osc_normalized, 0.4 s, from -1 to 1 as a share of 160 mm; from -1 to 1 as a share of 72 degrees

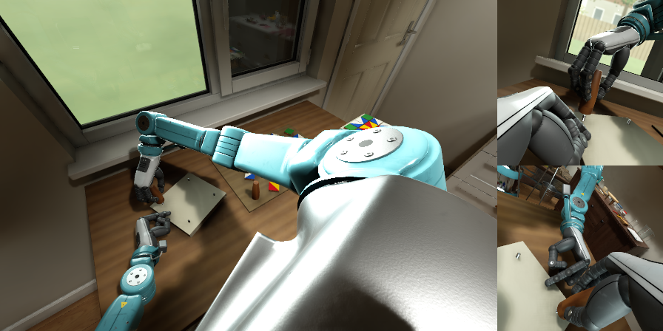R 548 -220 863, 0 0 -100, -22 98 0, 19, tips 15 31 124, 22 63 125, 4 66 125. L 498 -198 811, 13 -88 -46, -99 -6 -16, 0, tips 21 -44 80, 17 -48 125, 6 -43 74. Base. Head -57 47. Camera 102 -66 1383, 37 -58 -73, -84 -54 0

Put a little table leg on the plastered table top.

[-0.019, -0.002, -0.012, 0.000, 0.000, 0.000, 0.91, 0.000, 0.000, 0.000, 0.000, 0.000, 0.000, 0.000, 0.000, 0.000, 0.000, 0.000, 0.007, 0.000, 0.000, 0.000, 1.00, 0.000, 0.000, 0.000, 0.000, 0.000, 0.000, 0.000, 0.000, 0.000, 0.000, 0.000, 0.000, 0.000, 0.000]
